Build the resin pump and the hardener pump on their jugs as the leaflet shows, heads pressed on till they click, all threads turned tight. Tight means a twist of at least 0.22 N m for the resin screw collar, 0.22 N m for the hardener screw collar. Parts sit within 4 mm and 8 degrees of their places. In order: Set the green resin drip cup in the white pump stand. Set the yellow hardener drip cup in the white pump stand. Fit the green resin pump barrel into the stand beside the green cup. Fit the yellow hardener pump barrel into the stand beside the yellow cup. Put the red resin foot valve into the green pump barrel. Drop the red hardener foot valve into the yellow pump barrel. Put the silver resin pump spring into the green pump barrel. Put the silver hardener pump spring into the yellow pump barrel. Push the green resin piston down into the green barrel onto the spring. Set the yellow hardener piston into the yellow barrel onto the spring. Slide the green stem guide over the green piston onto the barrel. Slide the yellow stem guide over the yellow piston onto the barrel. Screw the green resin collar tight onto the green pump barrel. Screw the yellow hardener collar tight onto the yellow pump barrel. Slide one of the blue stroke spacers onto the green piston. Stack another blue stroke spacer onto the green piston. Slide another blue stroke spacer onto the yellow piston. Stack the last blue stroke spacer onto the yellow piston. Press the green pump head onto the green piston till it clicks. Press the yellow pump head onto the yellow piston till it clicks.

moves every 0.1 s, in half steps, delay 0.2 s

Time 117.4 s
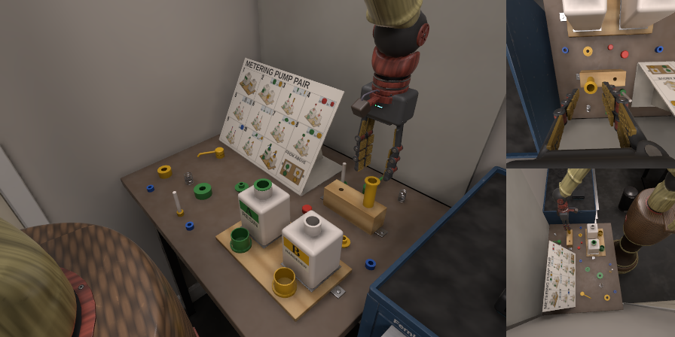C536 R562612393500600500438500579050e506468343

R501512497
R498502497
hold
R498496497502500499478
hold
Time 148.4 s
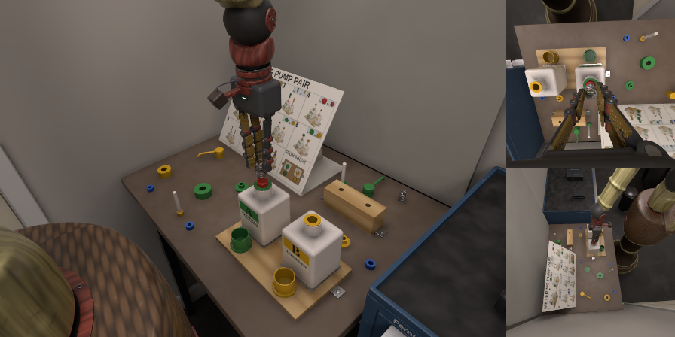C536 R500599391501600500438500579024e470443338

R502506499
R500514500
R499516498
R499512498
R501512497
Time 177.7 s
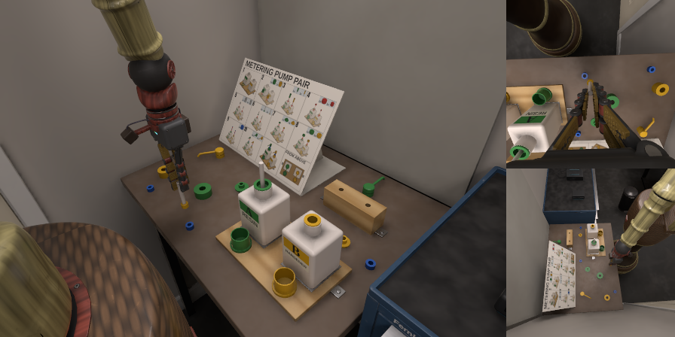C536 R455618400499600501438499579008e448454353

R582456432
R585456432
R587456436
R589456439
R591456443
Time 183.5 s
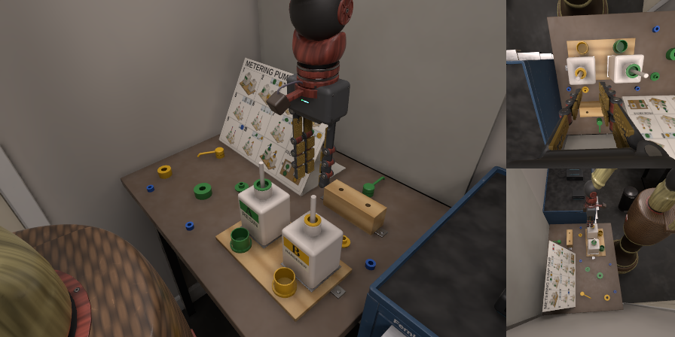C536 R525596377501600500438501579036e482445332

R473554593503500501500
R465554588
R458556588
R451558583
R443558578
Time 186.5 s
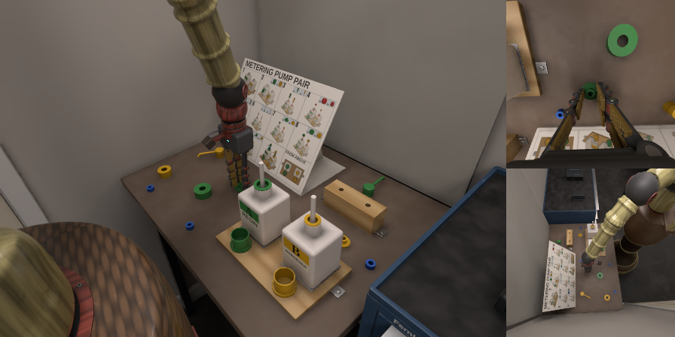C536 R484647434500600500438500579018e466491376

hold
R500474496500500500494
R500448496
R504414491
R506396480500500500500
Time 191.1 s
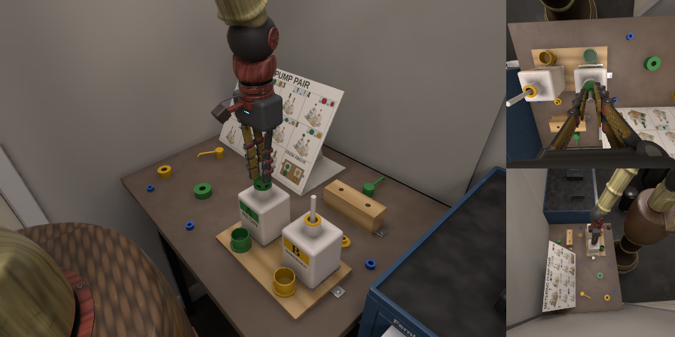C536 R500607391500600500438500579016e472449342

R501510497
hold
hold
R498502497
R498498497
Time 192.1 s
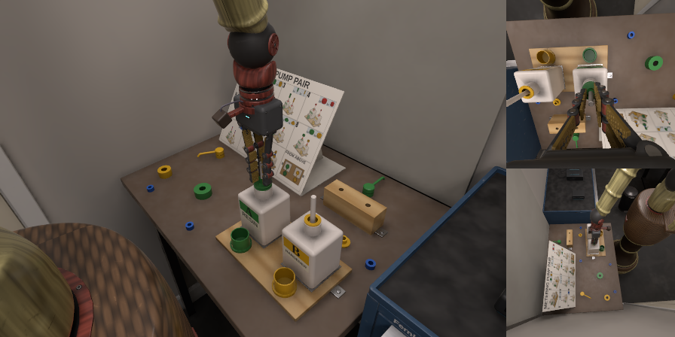C536 R501609391500600500438500579016e473450342

hold
hold
R499500498
R499502498
R501502497
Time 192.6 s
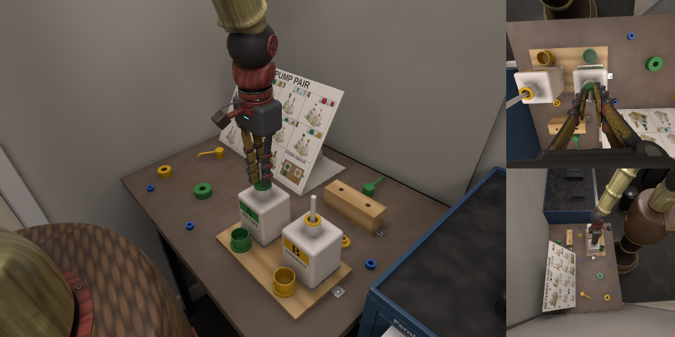C536 R500609390500600500438500579016e473450342

R501500497
hold
hold
R498500497500500500514
hold
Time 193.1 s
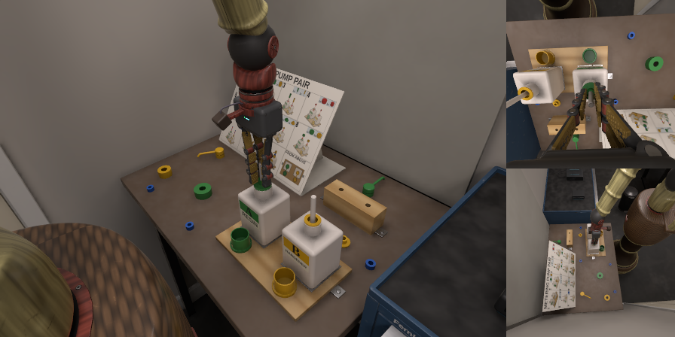C536 R500610391500600500438500579016e473450343

hold
hold
hold
R500498496
hold
hold
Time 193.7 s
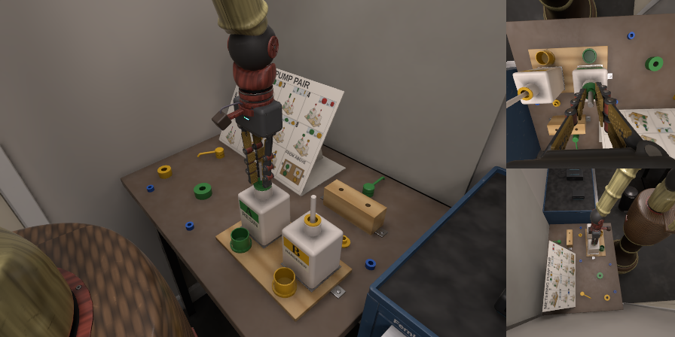C536 R500610391500600500438500579029e473450343

hold
hold
R504484500500500500506
R513470506
R541476524502506499500
R567498536502512499500
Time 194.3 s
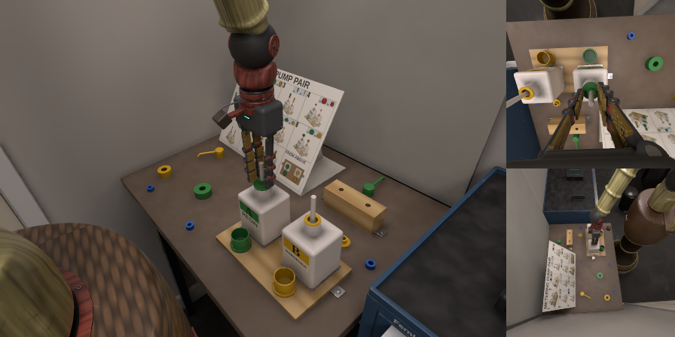C536 R501607391500600500438500579030e473449342

R587522537500516500500
R595532530500518500500
R595538509499520498500
R593540486501522497500
R585544463502522499500
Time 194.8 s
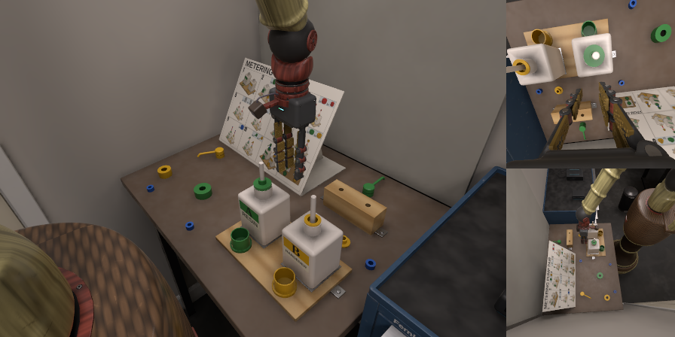C536 R522613399499600499450500586036e485459347

R576546445502522499500
R563552432501520497500
R553554426501516497500
R539560431501512497500
R528562440501508497500
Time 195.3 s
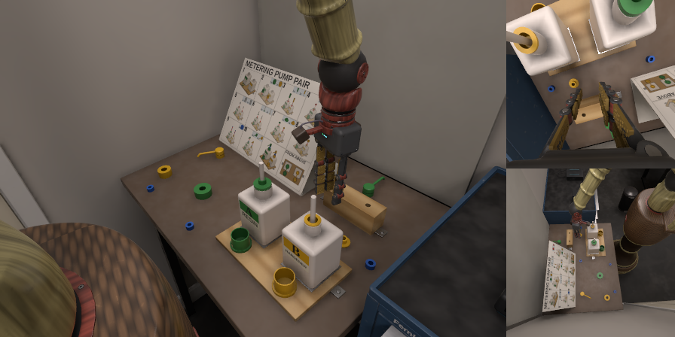C536 R541626386499600500465500594036e499469344

R515554460
R506540480
R500518493
R497506495
hold
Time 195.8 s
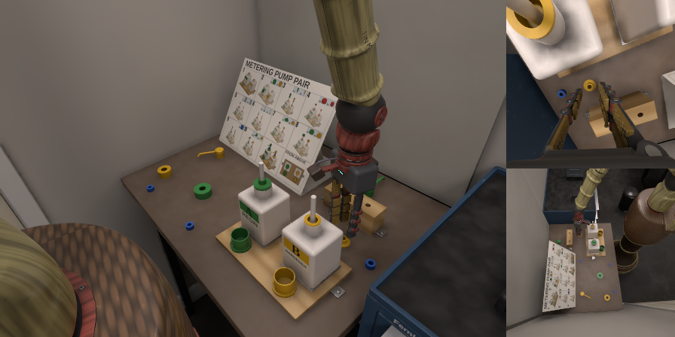C536 R545638378500600500469500595036e505477342

hold
hold
R500510496
R500522496
R500530496
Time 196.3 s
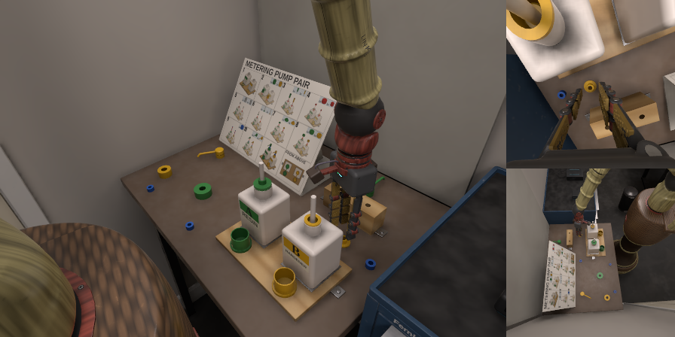C536 R545639378501600500469500595036e506478342

R501528497500502500475
R500524496
R498518497
R499508498
hold
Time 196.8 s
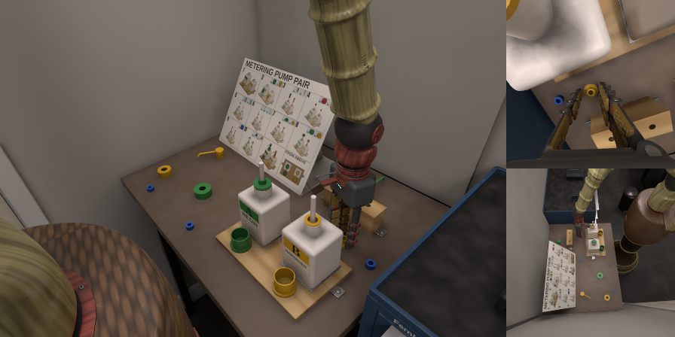C536 R545646377500600500469500595032e508484344

hold
hold
hold
hold
R501496497502500499494
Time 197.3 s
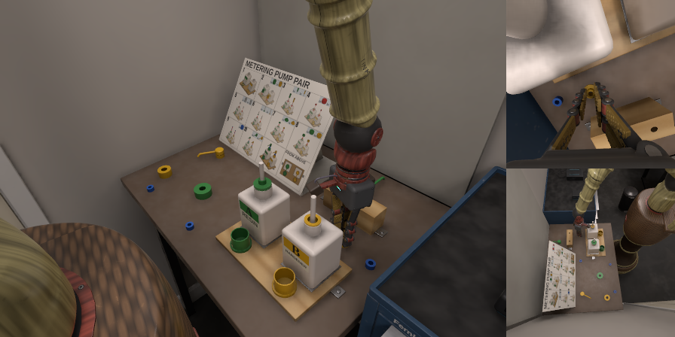C536 R545647377500600500469500595015e508484344

hold
hold
hold
R499478498
R499456498
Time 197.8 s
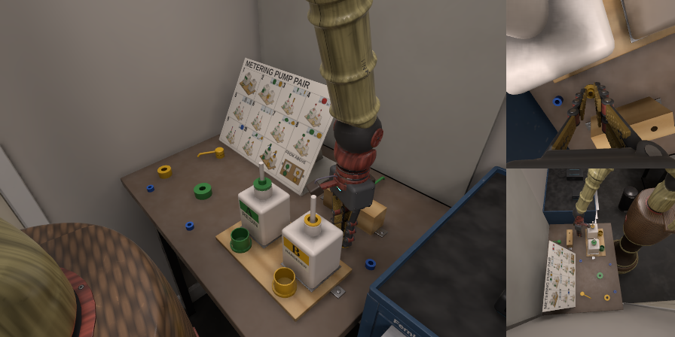C536 R545647377501600500469500595015e508484344

R498428497
R494410494
R494396494
R493392493
R488394489
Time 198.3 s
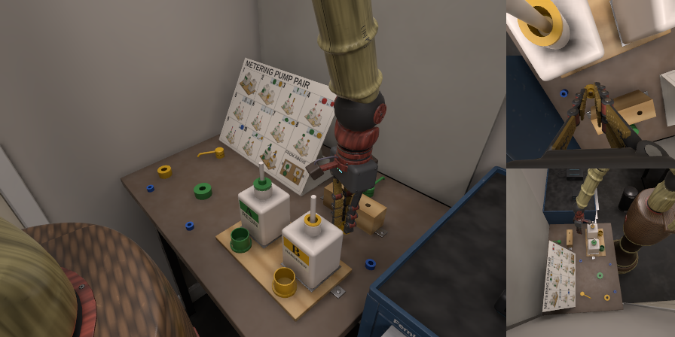C536 R544627377501600501469500595015e503470340

R483394485
R477394479
R470398474
R460404466
R451414460
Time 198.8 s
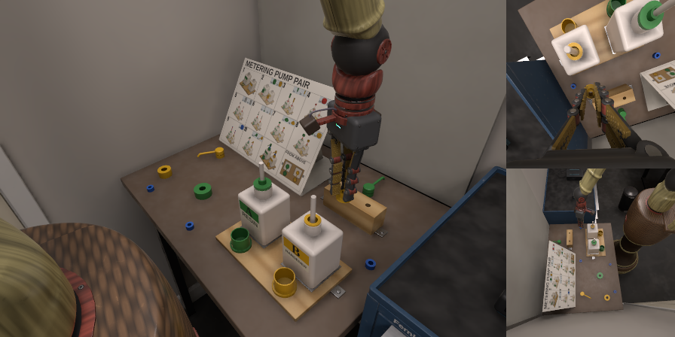C536 R540604373501600501469500595015e492450330

R445424454
R448440455
R459466465
R472490475
R485502488
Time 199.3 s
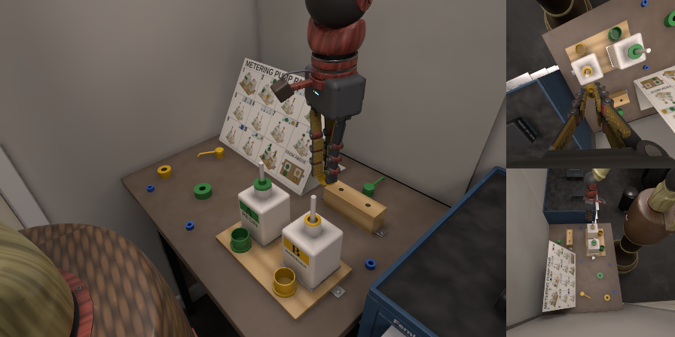C536 R528587364501600501469500595015e479436319

R494500494
hold
hold
hold
R500496496
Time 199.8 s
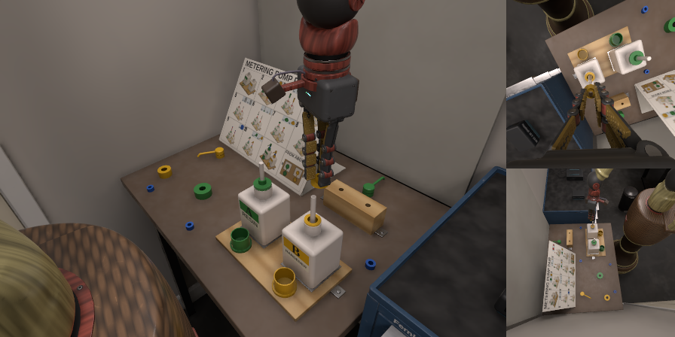C536 R526588363501600500469500595015e478435318

hold
hold
hold
hold
R500496496
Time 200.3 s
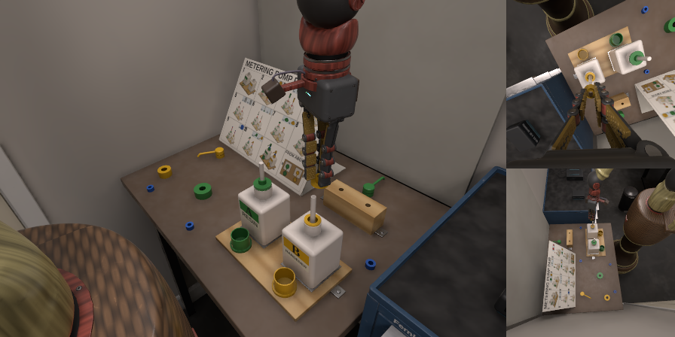C536 R526588362501600500469500595015e478436318

hold
R500498496
R494502494
R489508493
R486510492
R489510493
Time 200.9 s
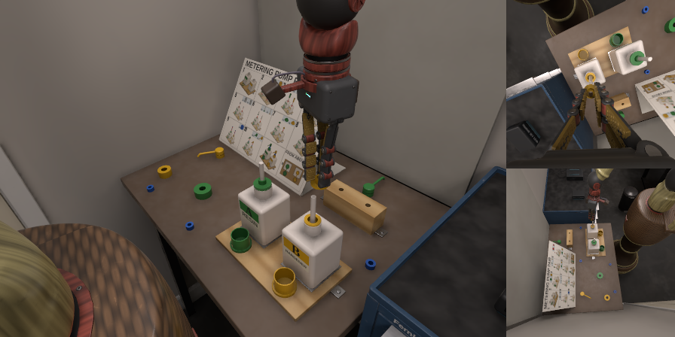C536 R525589362501600500470500595015e478436318

R492508495
R495510496
R497512495
R500514496
R500512496
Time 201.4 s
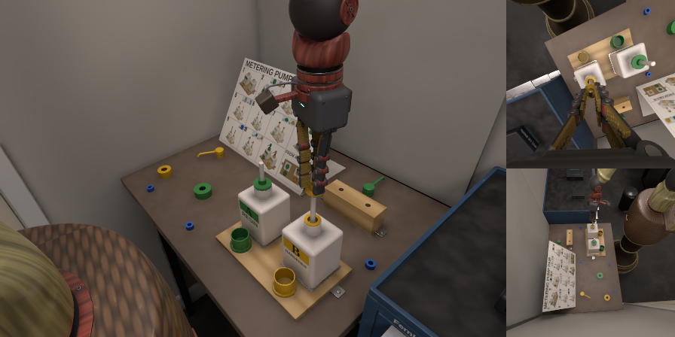C536 R524592361501600500469500595015e479437319

R499510498
hold
hold
hold
R500494496
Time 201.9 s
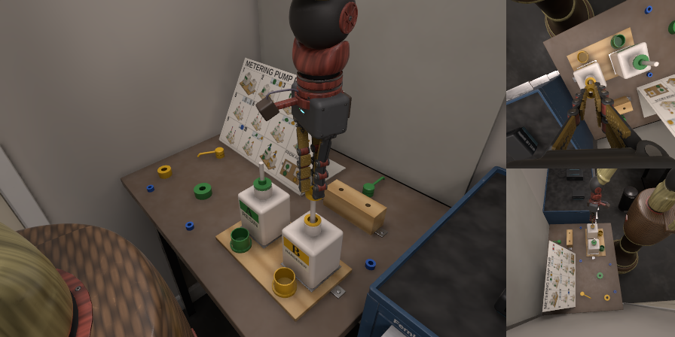C536 R524594361501600500469500595015e480438320

R500482496
R503474498
R507472500
R510476501
R511478503
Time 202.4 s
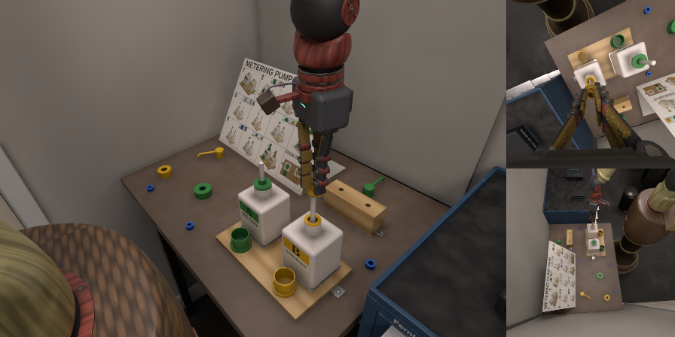C536 R525591361501600500469500595015e478436318

R508484502
hold
hold
hold
hold
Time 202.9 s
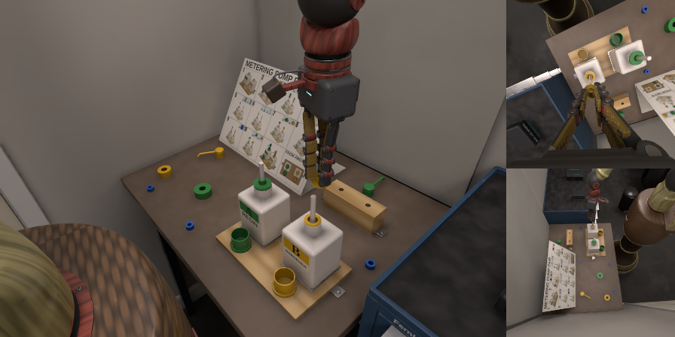C536 R526588362501600500469500595015e478435318

hold
hold
R499498498
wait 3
R494502494
R489508493
R486510492
R489508493
R492508495
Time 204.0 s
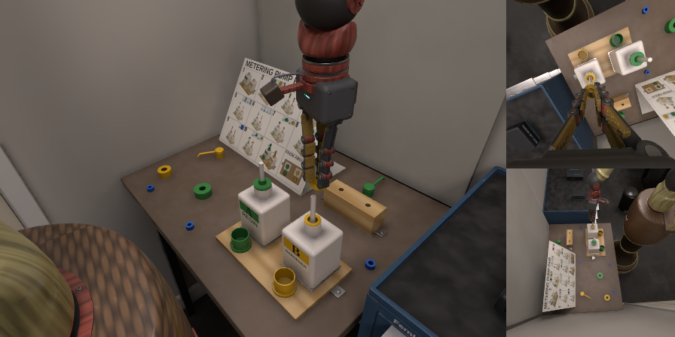C536 R525589362501600500470500595015e478436318

R495510496
R496512498
R498514497
R498512497
R500510496
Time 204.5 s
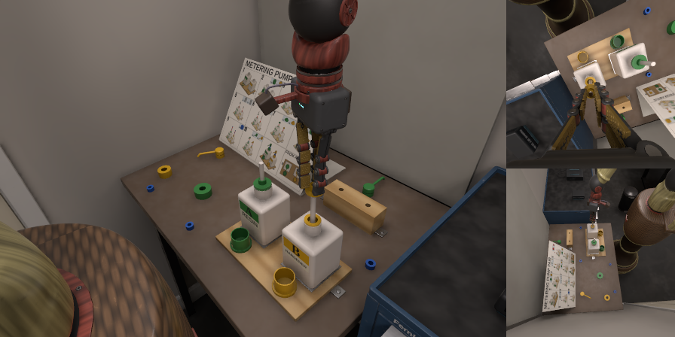C536 R524593362501600500470500595015e479438320

hold
hold
R499496498
hold
hold
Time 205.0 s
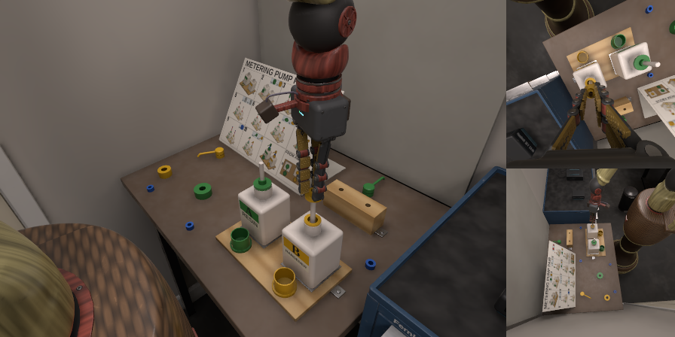C536 R524595361501600500469500595015e480439320

R500516496
R500536496
R498550494
R500546496
R498534494
R500520496
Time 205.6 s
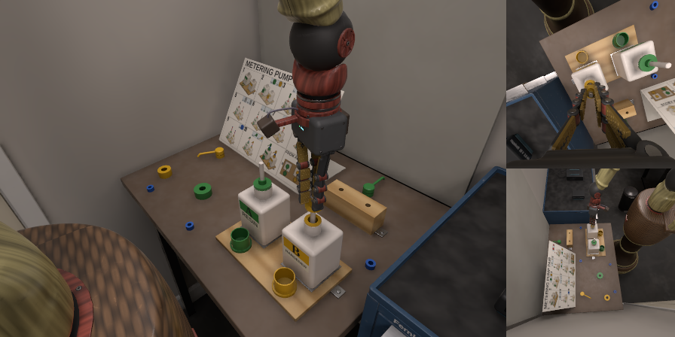C536 R524604361500600500469500595015e484444324

R498512497
R498512497
R499512498
R501510497
R499508498
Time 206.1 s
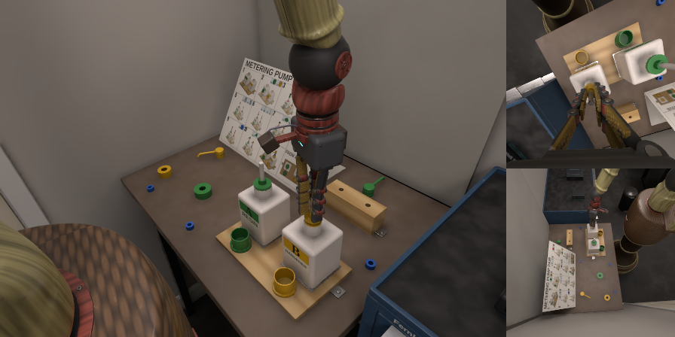C536 R524609361501600500469500595015e486447326

hold
R499508498498500501500
hold
hold
R498492497
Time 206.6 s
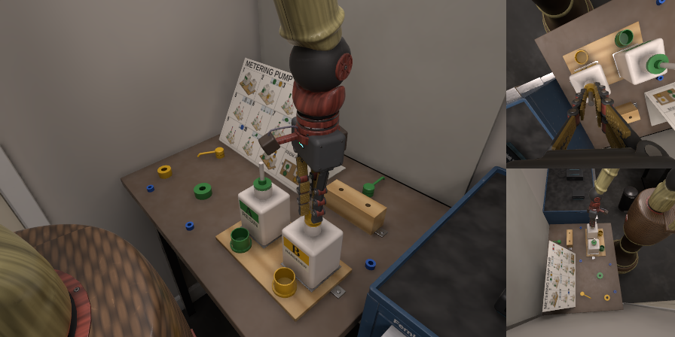C536 R524609361500600500469500595015e487447327

R498478497
R498462497
R497458495
R497470495
R500486496
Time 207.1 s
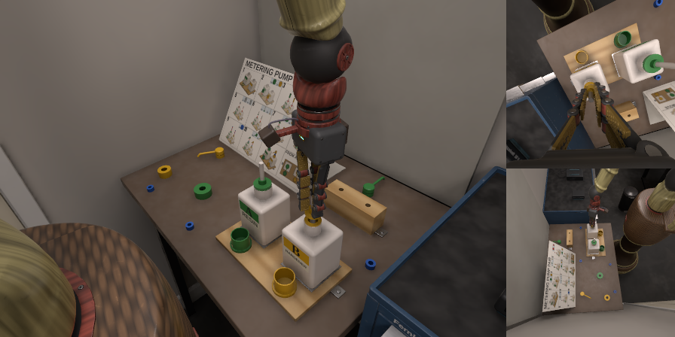C536 R524603361500600500469500595015e484443324

hold
hold
hold
hold
hold
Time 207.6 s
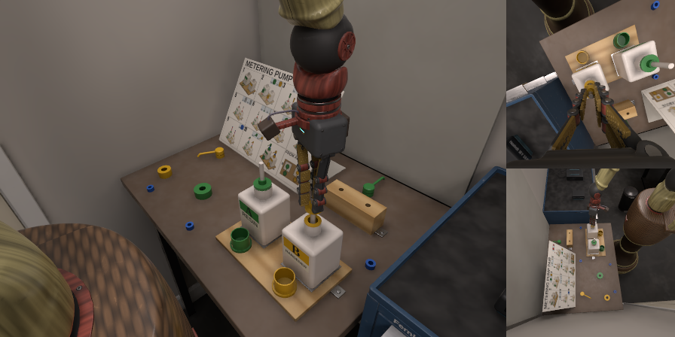C536 R524602361500600500469500595015e483443324

R497508495
R498520494
R500524496
R501516497
R501512497
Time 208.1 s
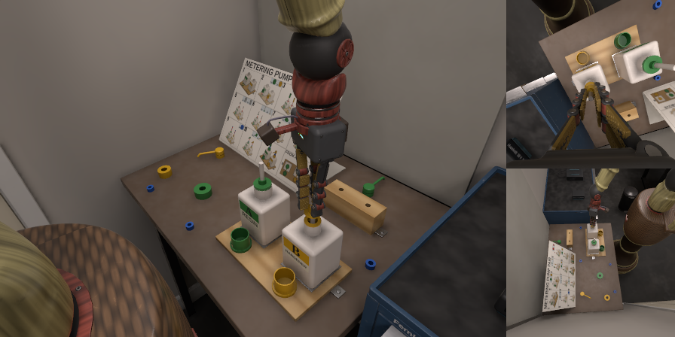C536 R524606361500600500469500595015e485445325

R498512497
R498512497
R498510497
R501506497
hold
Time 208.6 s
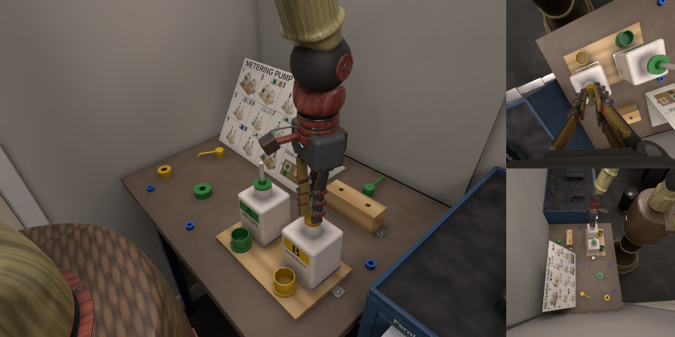C536 R524609361500600500469500595015e487447326

hold
hold
R498498497500500500515
hold
hold
hold
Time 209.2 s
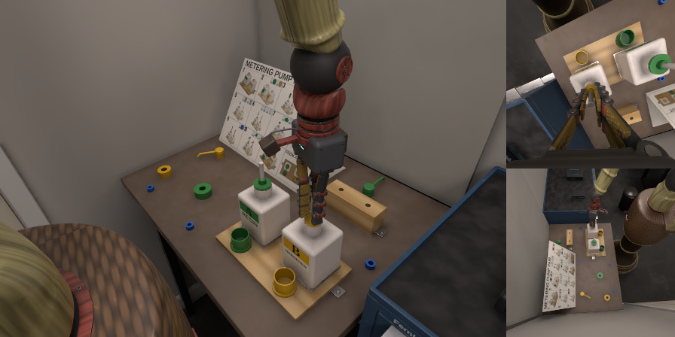C536 R524610361500600500470500595015e487448327

hold
hold
hold
hold
hold
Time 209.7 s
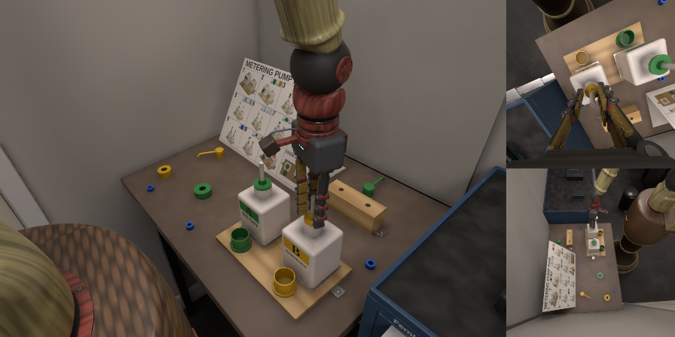C536 R524610361500600500470500595030e487448327

hold
R492482498502498499539
R479468497502496499500
R447474498500486500500
R416494501500476500500
R394516508500466500500
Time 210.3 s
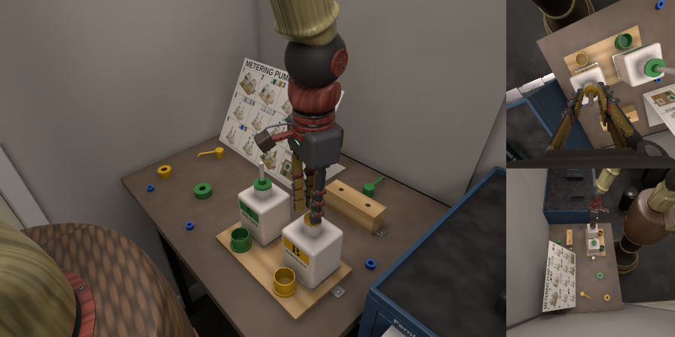C536 R519606361501600500466500594030e482444325

R393524513501462502500
R394528519499458503500
R398530526501458502500
R399532535501454502500
R402534543501454502500
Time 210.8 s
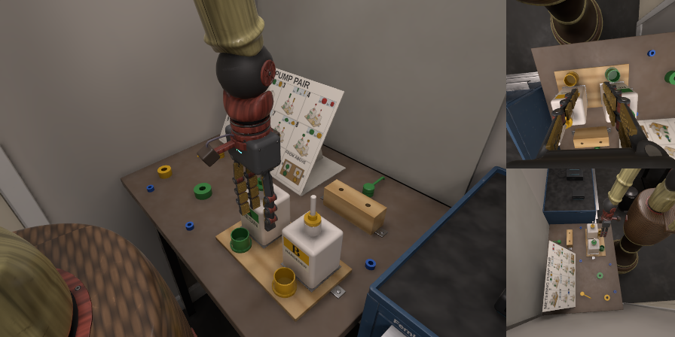C536 R493612366501600500437501578063e471445333

R408534553501452502500
R415534563501452502500
R423534572501450502500
R432534580501452502500
R442532588501452502500
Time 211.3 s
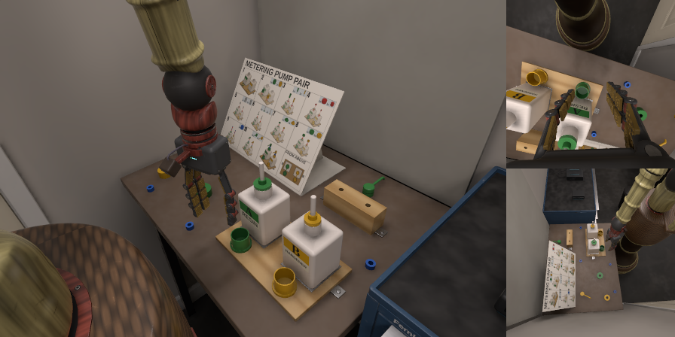C536 R471621380501600499411501546069e459453347

R450532593502452503500
R459532599504452502500
R467532601503456501500
R474528606503458501500
R482526606501460502500
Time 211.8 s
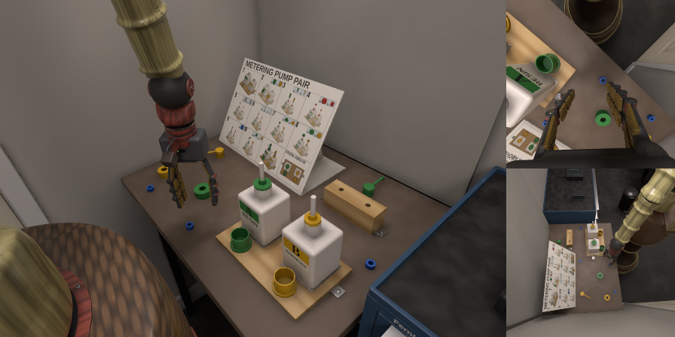C536 R459630404501600499400501507069e451465361

R488524602501464502500
R494520591503468501500
R497514570503478501500
R500508545503486501500
R500502519
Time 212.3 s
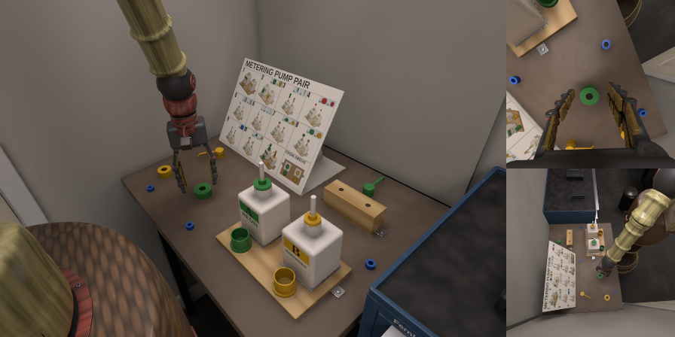C536 R456637428500600499403500478069e449478372

hold
R499494498
hold
hold
hold
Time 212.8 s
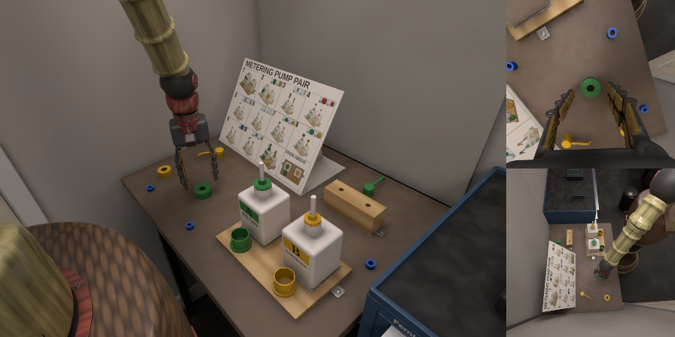C536 R456637431500600500403500475069e449479373

R501514497
R499530498
R500538496
R499534498500498500477
R499528498
R500524496502500499500
